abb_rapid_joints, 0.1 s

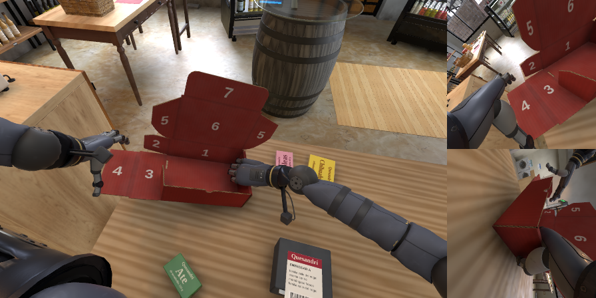R joints 50 21 -81 86 -98 25 106, 505 108 820, 48 37 -80, -34 92 22, 5, tips 13 40 122, 21 60 124, 4 60 125, -13 60 121, -27 60 109. L joints 4 123 -47 140 19 -31 107, 336 414 946, -1 -1 -100, -97 -24 2, 96, tips 15 36 106, 21 -130 107, 4 -131 108, -12 -130 104, -31 -125 83. Torso joints 715. Base. Head 20 50. Camera 120 27 1423, 61 22 -76, 34 -94 0
T_ROB_R: MoveAbsJ [50.4,21.1,-80.8,85.8,-98.0,25.4,106.3], vmax, fine, tool0;
T_ROB_R: g_MoveTo 4.8;
T_ROB_R: Set_thumb [13.1,40.1,121.9];
T_ROB_R: Set_index [20.6,59.6,124.3];
T_ROB_R: Set_middle [3.7,60.2,125.0];
T_ROB_R: Set_ring [-12.6,60.1,121.0];
T_ROB_R: Set_little [-27.5,60.4,109.1];
T_ROB_L: MoveAbsJ [3.8,123.3,-46.5,140.3,18.5,-30.8,106.6], vmax, fine, tool0;
T_ROB_L: g_MoveTo 96.0;
T_ROB_L: Set_thumb [14.9,36.4,106.3];
T_ROB_L: Set_index [21.0,-129.6,106.8];
T_ROB_L: Set_middle [4.0,-130.7,107.9];
T_ROB_L: Set_ring [-12.1,-130.4,104.5];
T_ROB_L: Set_little [-30.7,-125.1,83.2];
Set_torso [715.3];
Set_base [0.0,0.0,0.0];
Set_head [20.0,50.0];

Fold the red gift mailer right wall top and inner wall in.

T_ROB_R: MoveAbsJ [50.5,21.1,-81.2,85.4,-99.1,25.6,107.4], vmax, fine, tool0;
T_ROB_R: g_MoveTo 0.0;
T_ROB_R: Set_thumb [16.6,52.1,117.2];
T_ROB_R: Set_index [20.7,51.1,121.9];
T_ROB_R: Set_middle [4.2,55.3,122.8];
T_ROB_R: Set_ring [-12.2,57.8,120.7];
T_ROB_R: Set_little [-27.3,60.5,109.4];
T_ROB_L: MoveAbsJ [3.3,123.3,-45.8,140.3,19.1,-30.9,106.4], vmax, fine, tool0;
T_ROB_L: Set_thumb [15.4,36.1,106.3];
T_ROB_L: Set_index [20.8,-129.1,106.4];
T_ROB_L: Set_middle [3.4,-130.2,108.1];
T_ROB_L: Set_ring [-11.4,-130.7,104.5];
T_ROB_L: Set_little [-30.7,-124.8,83.9];
Set_base [-0.1,0.0,0.0];
